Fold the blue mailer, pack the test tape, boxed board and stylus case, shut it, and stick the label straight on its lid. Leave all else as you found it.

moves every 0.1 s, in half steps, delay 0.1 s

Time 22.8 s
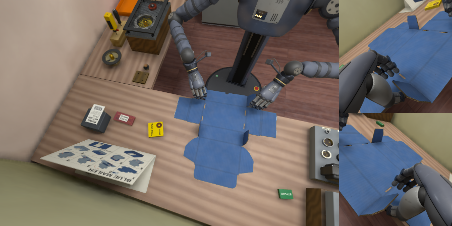C566 R526715372526595483518478404041t515519624i521575626m504575625r488575622l472577609e490683481 L590715356470595497562522575040t515481624i521425625m504425626r488425622l472423609e701683375

R557518485 L442516517
R553528484500500500500 L447526516
R545538487 L456536512t500499501
R536542491 L464542509e466526510
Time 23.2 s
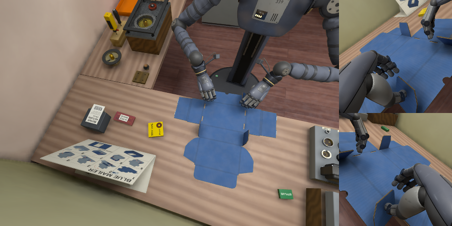C566 R538718369528595483518477404040t516520625i521575626m504575625r488575622l472577609e495690475 L578718359468595498562523575040t517480624i521425625m504425626r488425622l472423609e689692375

R524536495 L477538508t499500501e479518509
R514526496 L488526505
R505514499t500500499 L496514502
R502502501 L500504500
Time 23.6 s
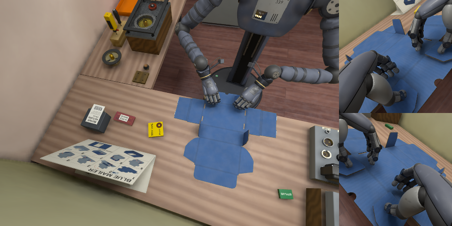C566 R544725367528595483518477404040t516520625i521575626m504575625r488575622l472577609e499694474 L573725360468595498562523575040t515480625i521425625m504425626r488425622l472423609e684696377

R495488501 L504490498t500500499
R486474504t499499500 L512476495t500501499
R470460508 L528460491
R454452512 L546450488
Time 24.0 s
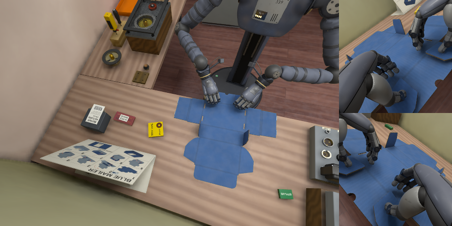C566 R543723368528594483518477404039t516520624i521575626m504575625r488575622l472577609e498693474 L574723360468595498562523575040t516480624i521425625m504425626r488425622l472423609e685695376

R440456516t499499500 L562456485
R433464519 L567464481
R447458516 L552456486
R467446509 L532446493e530456480
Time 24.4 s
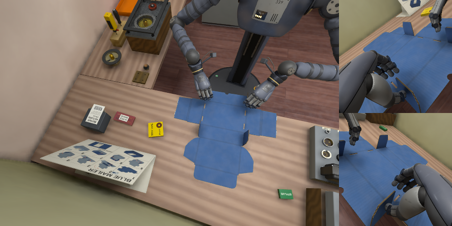C566 R531714371528595483518477404041t515519624i521575626m504575625r488575622l472577609e491685478 L586714357468595498562523575041t515481624i521425625m504425626r488425622l472423609e697686374

R486450504 L514450496
R496462500 L502464497
R501480498 L498480499
hold
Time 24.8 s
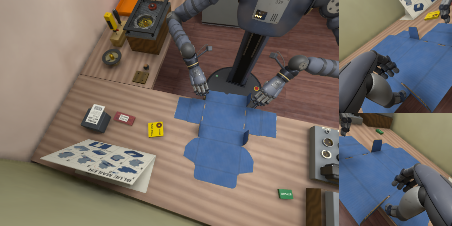C566 R526704372528594483518477404041t515519624i521575626m504575625r488575622l472577609e487680479 L590704356468595498562523575041t515481624i521425625m504425626r488425622l472423609e701680371

hold
hold
B504500500
B517500500
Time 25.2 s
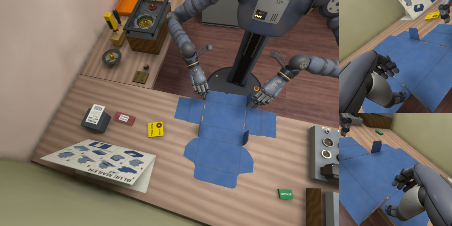C566 R526703372528595483518477404041t515519624i521575626m504575625r488575622l472577609e487679479 L590703356468595498562523575041t515481624i521425625m504425626r488425622l472423609e700680371

B532500500
L495504493503500499500 B541500500
L496506491 B541500500
B531500500
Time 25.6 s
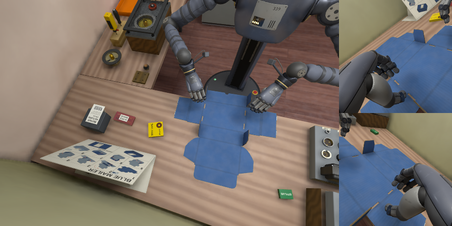C566 R520703359528595483518477404041t515519624i521575626m504575625r488575622l472577609e482679468 L583703343468595499562522575041t515481624i521425625m504425626r488425622l472423609e695680360

hold
hold
hold
hold
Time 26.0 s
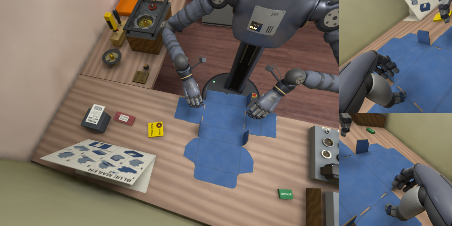C566 R518703355528595483518477404041t515519624i521575626m504575625r488575622l472577609e478679461 L581703339468595499562522575041t515481624i521425625m504425626r488425622l472423609e692680353

hold
hold
hold
hold
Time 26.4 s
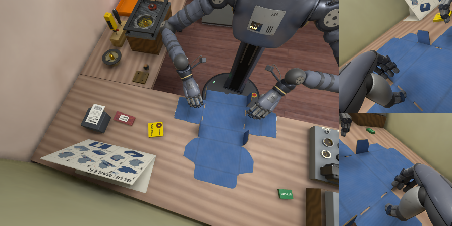C566 R518703354528595483518477404041t515519624i521575626m504575625r488575622l472577609e478679461 L581703338468595499562522575041t515481624i521425625m504425626r488425622l472423609e692680353

hold
hold
R507502500r500501500l500501500 L490500490502510501500t500501500m500499500r500499500l500499500
R515502502499500502500t500498500i500502500m500502500r500502500l500502500 L480500479502522501500t500502500i500498500m500498500r500498500l500498500
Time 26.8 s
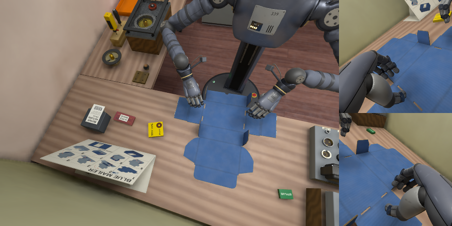C566 R518703355528595483518477404041t515519624i521575626m504575625r488575622l472577609e478680461 L580703338467595500564522574041t515481624i521425625m504425626r488425622l472423609e692679353

R529502503498500503500 L474500469502530501500
R536504502497500505500t500496500i500503500m500503500r500503500l500503500 L470500464503534502500t500502500i500497500m500498500r500498500l500498500
R540506503497498505500 L468498460503534502500
R542506504497498505500t500496500i500504500m500503500r500504500l500504500 L465498461503536502500t500503500i500498500m500498500r500498500l500498500
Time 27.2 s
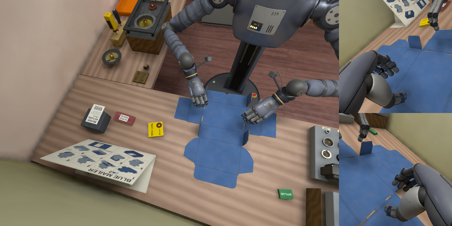C566 R524704355525595481519476405046t515516624i521577626m504577625r488578622l472580609e480682461 L575703332468594509578521559045t515483624i521423625m504423626r488423622l472421609e690675348

R542506504497500505500i500503500 L464498463503536502500t500502500
R542506504497500505500t500497500i500504500m500504500r500504500l500503500 L467498462503536502500t500503500i500498500m500497500r500497500l500497500
R542506504497500505500 L467498462502536504500
R542506504498498508500t500497500i500503500m500504500r500503500l500503500 L466498464502536504500t500503500i500497500m500497500r500497500l500497500
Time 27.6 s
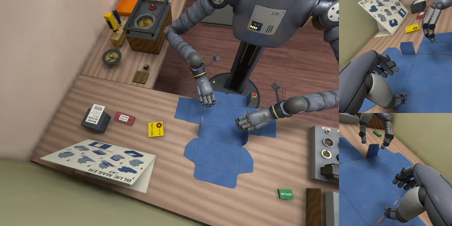C566 R533705356521595479520474405053t515513624i521581626m504581625r488582622l472584609e483686459 L568703324471594519591521537050t515486624i521421625m504421626r488420622l472418610e683670341

R542506504498498508500 L466498464503536502500t500502500i500498500
R540506503497500505500t501496500i500503500m500503500r500503500l500503500 L464498463503536502500t500502500i500498500m500498500r500498500l500498500
R540506503497500505500 L463498465503536502500
R542506504497498505500t500496500i500503500m500503500r500503500l501503500 L463500465501536503500t500502500i500498500m500498500r500498500l500498500
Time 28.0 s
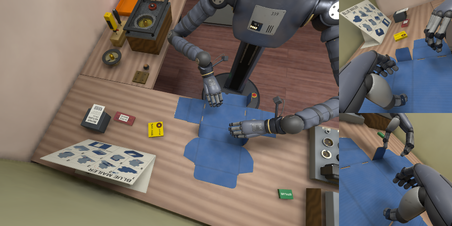C566 R542707357517596477522474406060t515509624i521584626m504584625r488585622l472587609e488691456 L560703316475592529597522512055t515488624i521419625m504418626r488418622l472415610e670670335

R544506505497498505500 L466504464501536503500i500498500
R541506505497500505500t500497500i500503500m500503500r500503500 L467510465502534501500t500502500i500498500m500498500r500498500
R541506505497500505500i500503500r500503500l500502499 L470532471502530501500
R542506504497498505500t500497500i500504500m500503500r500504500l500503499 L478556478502522501500i500499500
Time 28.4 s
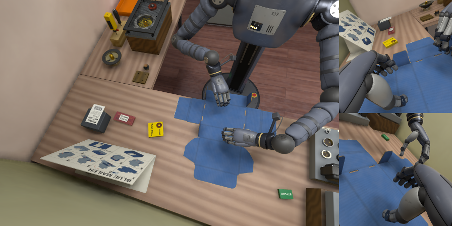C566 R550708358513596475523472407066t515506624i521587626m504587625r488588622l473590609e493696454 L553704309482591537596524487058t515490624i521417625m504416626r488416622l472414609e650670331

R544508507497498505500m500503500 L489574487500512500500
R547514511497500505500t500497500i500503500m500503500r500503500l499504499 L499578495e470516512
R548522516497500505500 L502564501e485514510
R547528523 L502542501
